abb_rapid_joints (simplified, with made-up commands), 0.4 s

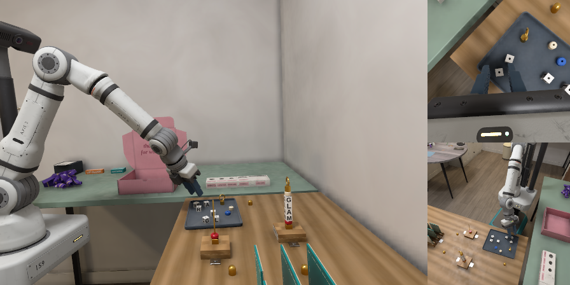R joints -14 21 114 48 28 99, 575 213 61, 29 43 -85, 83 -55 0, 31. Torso joints 361. Camera 802 -620 329, -18 98 -11, 98 17 -6
MoveAbsJ [-14.4,21.3,114.4,47.6,28.2,98.6], v10, fine, tool0;
g_MoveTo 30.8;
Set_torso [360.7];

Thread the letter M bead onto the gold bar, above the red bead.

MoveAbsJ [-14.5,24.3,115.7,54.3,25.4,91.1], v80, fine, tool0;
